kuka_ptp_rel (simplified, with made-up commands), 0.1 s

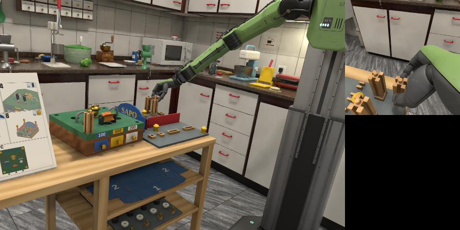R joints -32 59 55 -15 143, 239 -736 888, 51 -6 -86, -10 -100 1, 20, tips 15 22 124, 15 71 125, 7 43 74, -10 40 66. Torso joints 864. Base. Camera 1303 246 1225, -75 -60 -28, -65 75 12

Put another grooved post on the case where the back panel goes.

PTP_REL {A1 0.11, A2 -0.07, A3 -0.14, A4 0.12, A5 -0.14}
GRIP(19.6)
